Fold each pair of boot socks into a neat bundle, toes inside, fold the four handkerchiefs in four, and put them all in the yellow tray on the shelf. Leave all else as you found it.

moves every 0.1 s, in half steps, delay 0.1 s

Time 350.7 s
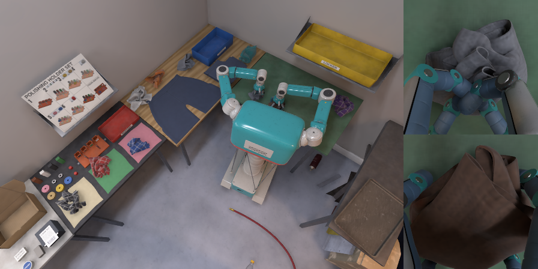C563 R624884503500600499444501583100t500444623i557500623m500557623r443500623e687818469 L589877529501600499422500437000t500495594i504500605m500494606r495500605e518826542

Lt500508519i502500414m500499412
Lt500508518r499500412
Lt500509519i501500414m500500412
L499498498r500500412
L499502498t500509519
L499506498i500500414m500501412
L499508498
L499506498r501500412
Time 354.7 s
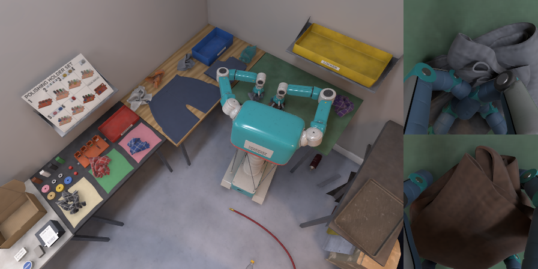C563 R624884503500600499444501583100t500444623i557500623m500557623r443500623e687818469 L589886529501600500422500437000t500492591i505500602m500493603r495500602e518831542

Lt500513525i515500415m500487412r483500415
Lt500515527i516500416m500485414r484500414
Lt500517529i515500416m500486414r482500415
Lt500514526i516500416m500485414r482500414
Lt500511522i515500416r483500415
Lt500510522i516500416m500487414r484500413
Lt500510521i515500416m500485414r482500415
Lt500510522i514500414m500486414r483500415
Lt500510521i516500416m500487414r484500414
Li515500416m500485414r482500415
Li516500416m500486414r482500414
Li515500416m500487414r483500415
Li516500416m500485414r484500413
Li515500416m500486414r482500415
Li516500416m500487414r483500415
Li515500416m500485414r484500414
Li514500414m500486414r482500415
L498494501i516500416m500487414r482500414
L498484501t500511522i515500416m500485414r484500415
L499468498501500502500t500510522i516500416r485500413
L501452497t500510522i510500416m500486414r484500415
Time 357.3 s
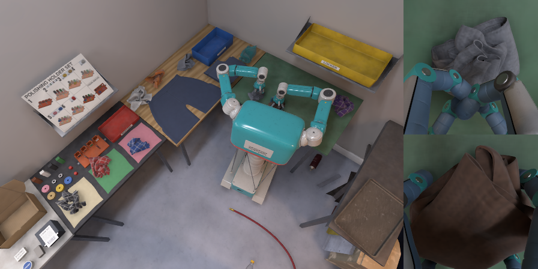C563 R624884503500600499444501583100t500444623i557500623m500557623r443500623e687818469 L588868527500600500422500437000t500492591i505500601m500493603r495500602e518822542

L497476490t500510521i499500417r503500415
L499488494i497500419m500504416r499500415
Li500500418m500506415r501500416
Li498500420m500502415
Lm500503417r499500416
Lt500510522i491500421m500509417r504500416
Lt500518528i483500435m500518430r514500428
Lt500538537i471500466m500532459r531500458
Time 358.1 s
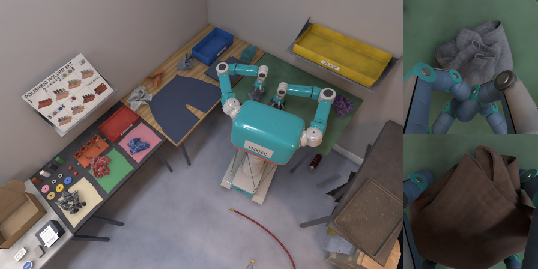C563 R624884503500600499444501583100t500444623i557500623m500557623r443500623e687818469 L588864526500600500422500437000t500493588i506500599m500492601r494500600e519819542

Lt500565537i487500509m500518502r520500500
Lt500572532i533500529m500474525r479500525
Lt500573523i563500517m500438515r433500515
Lt500546503i564500505m500439508r435500508
Lt500518497i543500494m500455496r451500497
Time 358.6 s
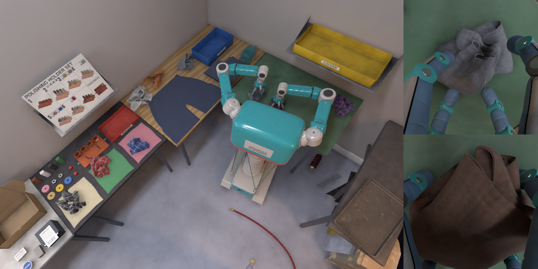C563 R624884503500600499444501583100t500444623i557500623m500557623r443500623e687818469 L588864526500600500422500437091t500562625i545500631m500457629r458500630e519819542

Lr480500494
Rt500495500i504500500m500504500r496500500 Li506500497
R499494498502500499500t500487500i513500500m500512500r488500500 Lr499500499
R499488498t500485500i515500500m500515500r485500500 Lm500499499r498500498
R499480498502500499500 Lr497500498
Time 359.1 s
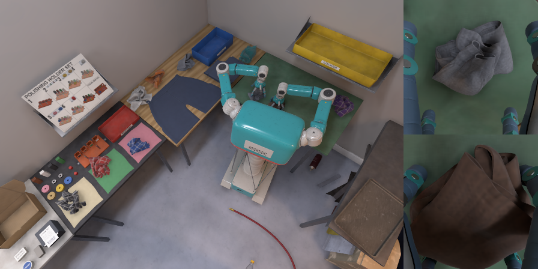C563 R624884503500600500444500583117t500434624i565500623m500565623r435500623e687818469 L588864526500600500422500437126t500573622i573500624m500427624r430500626e519819542

R499472498
R499464498 Lt500500501i499500500m500501500
R499456498e501472497 Lr496500497
R498452496e500468496 Lr496500497e500498500
R499452494 Lr496500497
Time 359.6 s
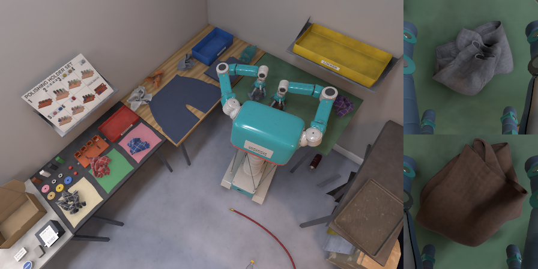C563 R624877503500600500444500583126t500427623i573500623m500573623r427500623e687813469 L588864526500600500422500437126t500573623i572500624m500428623r431500626e519820542

R498450492 Lr496500497
R496458488 Lr496500497
R497462490 Lr496500497
R498468487 Lr496500497
R497478490 Lr496500497
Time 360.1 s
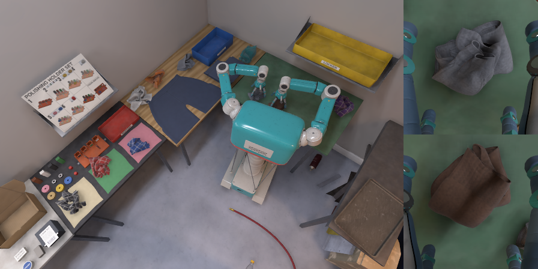C563 R624864501500600500444500583126t500427623i573500623m500573623r427500623e687806467 L588864526500600500422500437126t500573623i572500624m500428623r431500626e519819542

R497486495 Lr496500497
Lr496500497
Lr496500497
Lr496500497
Lr496500497
Lr496500497
Ri504500498r496500498 Lr496500497
Ri511500495r489500494 Lr496500497
Ri516500492r485500491 Lr496500497
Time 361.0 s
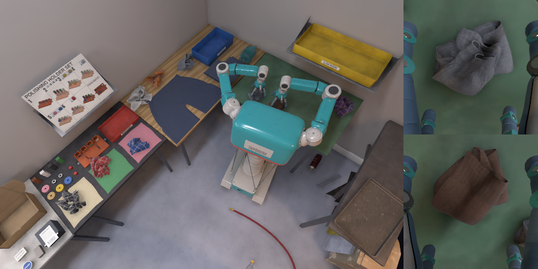C563 R623862500500600500444500583126t500427623i573500623m500573623r426500623e688805467 L588864526500600500422500437126t500573623i572500624m500428623r432500626e519819542

Ri514500492r482500489 Lr496500497
Ri510500493r486500491 Lr496500497
Rr491500493 Lr495500497
Ri504500497r497500497 Lr495500497
R499496498 Lr495500497
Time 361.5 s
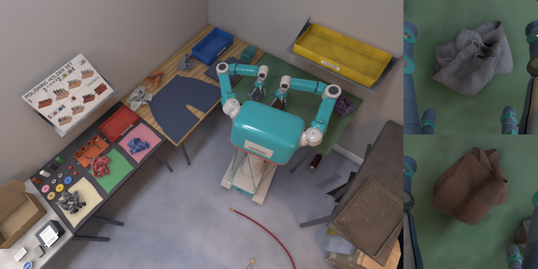C563 R623862500500600500444500583126t500427623i590500614m500573623r405500610e688805467 L588864526500600500422500437126t500573623i572500624m500428623r432500626e519819542

Rt500504500i506500495m500495500 Lr496500497
Rt500505500m500494500 L496498502r496500497
Rm500495500 L492498506r496500497
Rt500504500m500495500 L486496512r496500497
R497498499503502501500m500495500 L480496519501500502500r496500497
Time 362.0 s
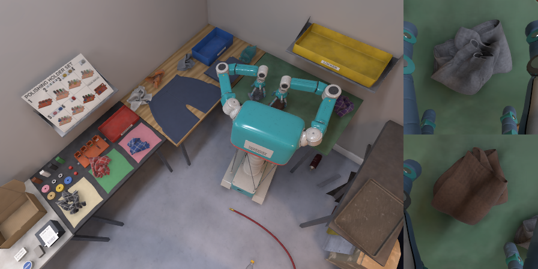C563 R623862500500600500444500583121t500432624i596500609m500567623r407500612e688805467 L587864527500600500422500437126t500573623i572500624m500428623r432500626e518819542

R497498499504502503500t500503500m500495500 L474498524r495500497
R496498500504502503500t500503500m500495500 L471498528r495500497
R495496503504502503500m500495500 L469498531503500501500r495500497
R493496504504502503500t500503500m500495500 L470498529r496500497
R493498504504502503500t500503500m500495500 L472498525r496500497
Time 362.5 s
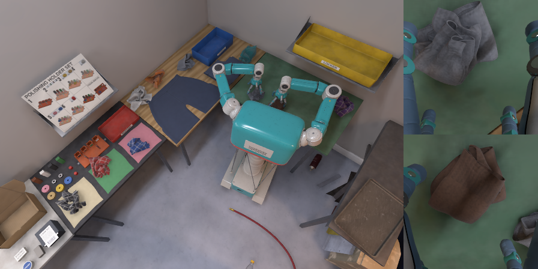C563 R623862500498600503445497584109t500437624i596500609m500559623r407500612e688805467 L581864534499600501422500437126t500573623i572500624m500428623r432500626e510819541

R491498504503502501500t500503500m500495500 L474498524501500502500r496500497
R489498505503502501500t500503499m500495500 L476500523r496500497
R489496505504502503500t500503499m500495500 L479500520503500501500r495500497
R489498505504502503500t500504500m500495500 L483498515503500501500r495500497
R489498505504502503500t500504500m500495500 L486498512r495500497
